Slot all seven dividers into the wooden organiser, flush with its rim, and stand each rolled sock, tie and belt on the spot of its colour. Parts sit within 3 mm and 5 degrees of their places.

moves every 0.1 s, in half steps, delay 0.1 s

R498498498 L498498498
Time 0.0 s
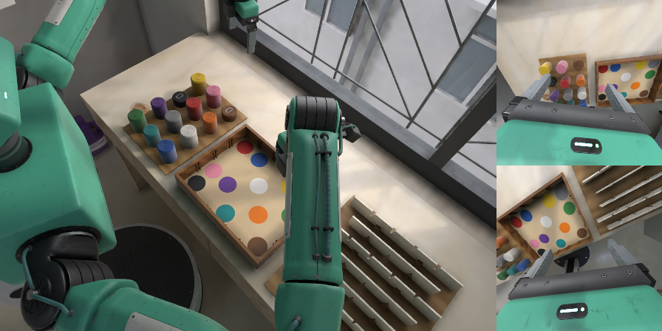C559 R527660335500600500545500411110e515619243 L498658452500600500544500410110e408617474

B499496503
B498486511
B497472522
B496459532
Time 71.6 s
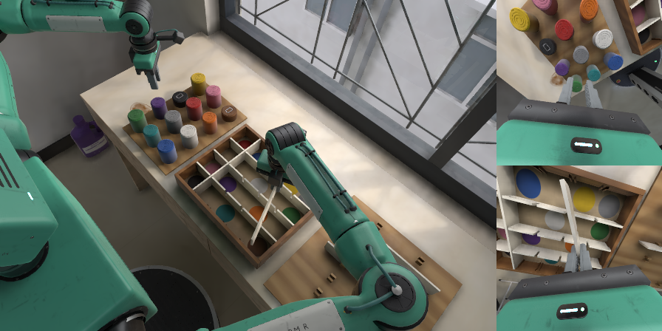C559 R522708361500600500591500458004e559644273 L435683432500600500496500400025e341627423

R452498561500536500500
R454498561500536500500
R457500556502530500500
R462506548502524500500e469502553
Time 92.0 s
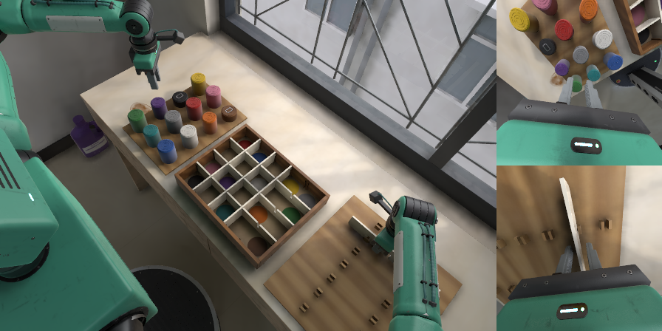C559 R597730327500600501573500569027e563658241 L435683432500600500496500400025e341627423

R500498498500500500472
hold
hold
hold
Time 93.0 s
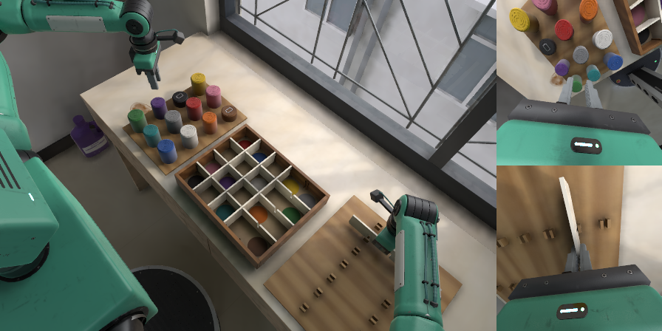C559 R597727327500600501573500569004e563657240 L435683432500600500496500400025e341627423

R481418507500506500500e500464502 Le502498502
R464428515500512500500
R454454519500522500500
R448476521500532500500
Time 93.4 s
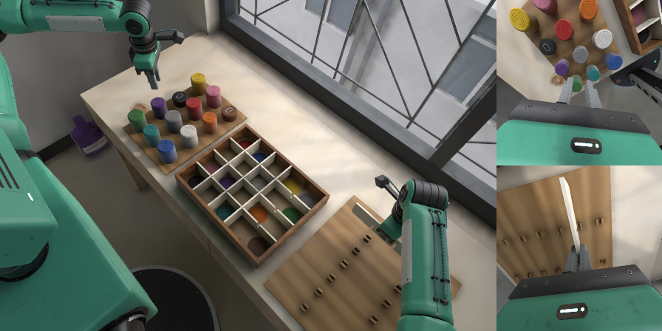C559 R593710328500600501576499565004e563650239 L435683432500600500496500400025e341627423

R446492522500536500500
R446498522500536500500
R448498519500536500500
R448498519500536502500e499492522
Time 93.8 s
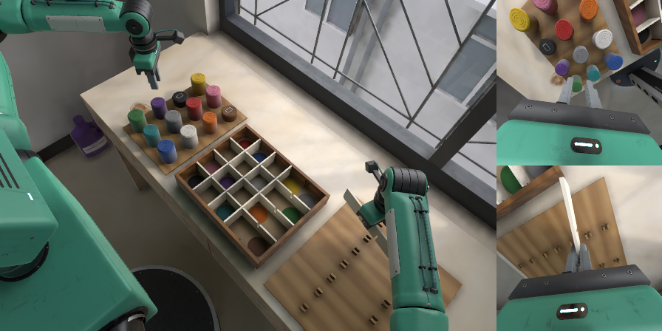C559 R582707334501600501590499544004e563649241 L435683432500600500496500400025e341627423

R448498521500536502500 Le504498501
R450496521500536500500
R450498519500536500500
R450502519500536500500
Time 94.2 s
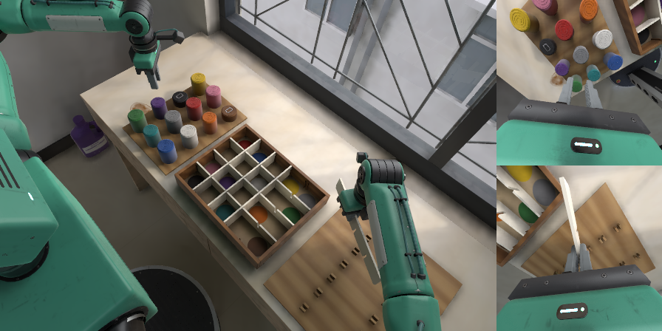C559 R572707339500600501598499517004e563646245 L435683432500600500496500400025e341626423

R452498519500536500500
R452498519500536502500
R450498519500536502500
R450498519500536500500
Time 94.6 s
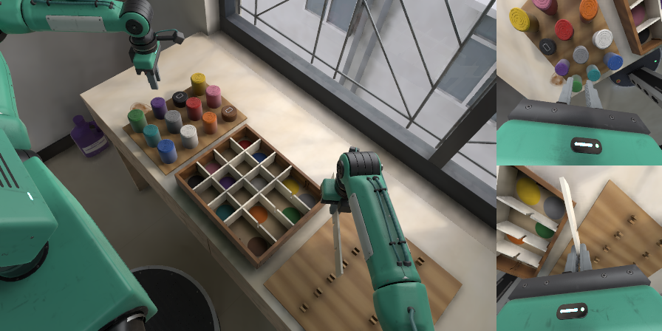C559 R561708343500600501599500490004e563646250 L435683432500600500496500400025e341627423

R450496519500536500500
R448498519500536500500
R450498519500536500500
R450498521500536500500
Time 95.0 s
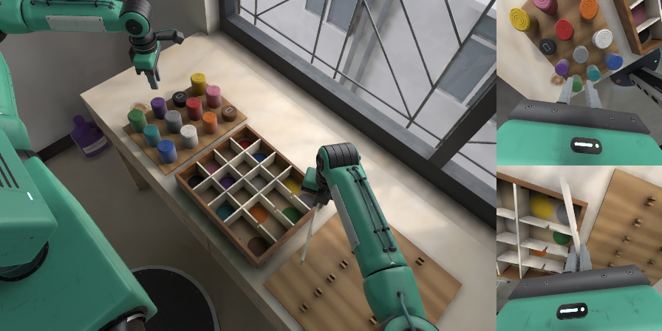C559 R550708348500600500593500463004e563646256 L435683432500600500496500400025e341627423

R448498521500536502500
R446498522500534502500
R450500519500532500500e493494533
R456506516500530500500
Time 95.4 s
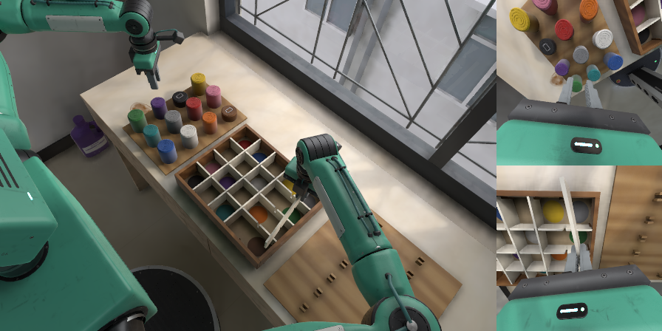C559 R539708353500600500580500440004e561646263 L435683432500600500496500400025e341627423

R465518513502520500500
R477528507502510500500
R488524502
R496514499
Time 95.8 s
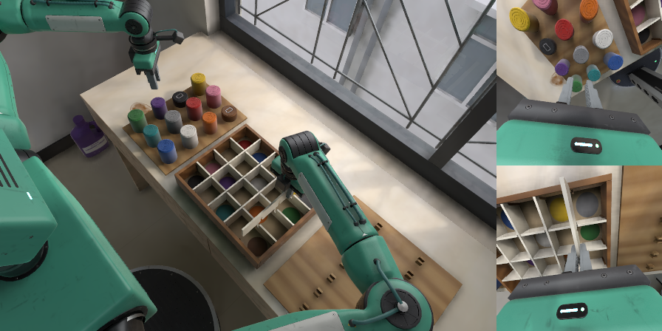C559 R531712357500600501569500428004e560647268 L435683432500600500496500400025e341627423

R499506496
hold
hold
hold
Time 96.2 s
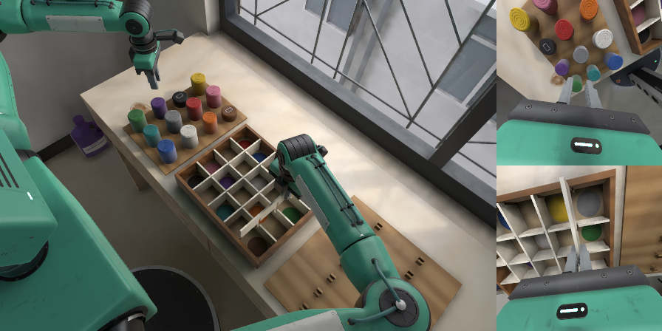C559 R531714357500600501569500428004e560648268 L435683432500600500496500400025e341627423

hold
hold
R502498498
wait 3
R499508496
R500520498
R502526498
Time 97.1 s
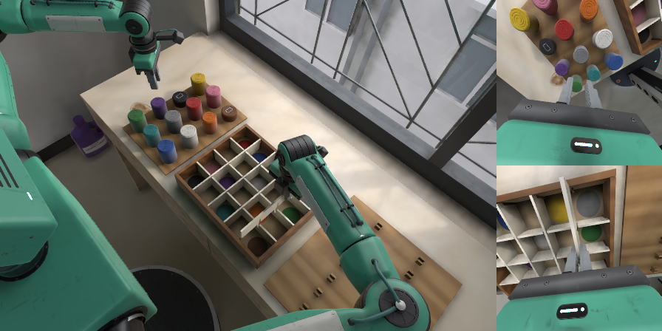C559 R531715357500600501569500428004e560649268 L435683432500600500496500400025e341627423

R502526498
R499528496
R498530498
R500538498e497518508
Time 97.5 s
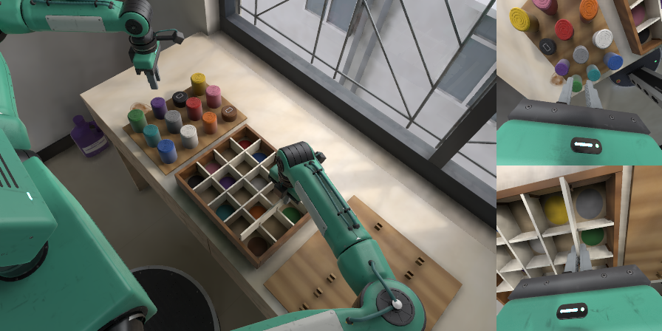C559 R531722357500600501569500428004e560652269 L435683432500600500496500400025e341627423

R502544498e497518508
R502536498
R500522498
R500510498
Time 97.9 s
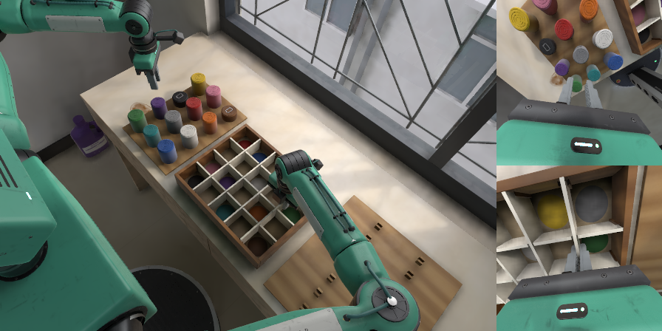C559 R531730357500600501569500428004e560656270 L435683432500600500496500400025e341627424

hold
hold
hold
R500504498500500500520 L502506486500500500504
R500502498 L506518469500500500518
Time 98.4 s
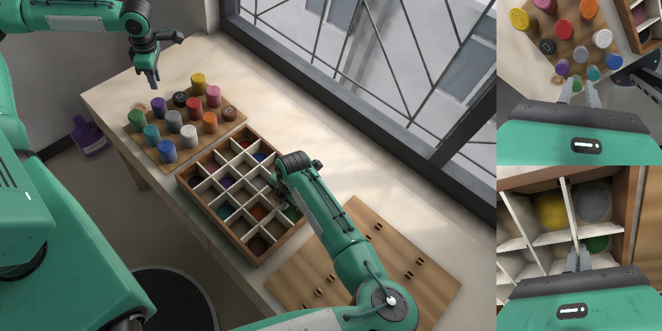C559 R531730357500600501569500428005e560657270 L435683432500600500496500400025e341626424

R500488498 L509534446
R499464496 L512548426502500500515
R499436496 L514556413
R500414498e502456498 L514558411500500500511e536494511
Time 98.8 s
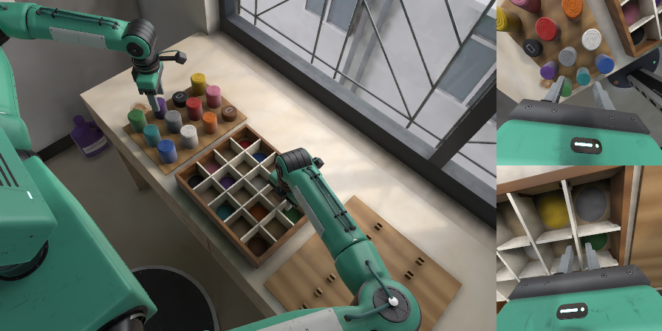C559 R531726357500600500569500428024e560655269 L437692419500600501496501400058e343627425

R502396498e499444496 L513554417
R503394492 L511548432500500500503
R516406469 L507544452e531518516
R530426441 L504540469e522520513
